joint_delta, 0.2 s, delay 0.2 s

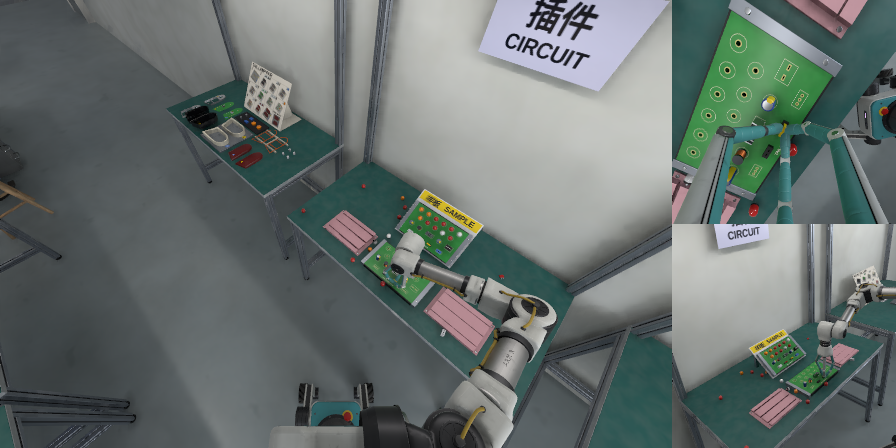R joints 76 52 -95 107 75 -76 -78, 556 -251 798, 1 1 -100, -71 71 0, 0, tips 0 -8 198, 4 4 197, -4 4 197. Torso joints 365. Base. Camera 72 -7 1881, 59 1 -81, 0 -100 0

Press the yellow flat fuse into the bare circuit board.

R501500501502504497500522t500518493i481487490m518488490 B500500500
